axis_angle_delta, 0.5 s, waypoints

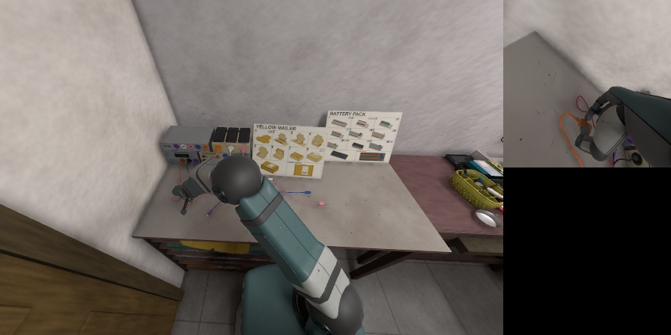R 453 515 44, 21 -4 -98, 40 92 5, 5, tips 17 33 106, 18 59 109, 7 46 62. Base. Camera 19 176 757, 68 3 -74, 4 -100 0

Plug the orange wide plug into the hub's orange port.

position: 3.6 -4.3 -3.6; rotation: 0.01 0.48 -0.88 13.1; gripper: 0.0; thumb: -0.1 0.2 -0.2; index: 0.1 -0.7 -0.5; middle: 0.0 0.0 0.0
base: 0.0 0.0 0.0
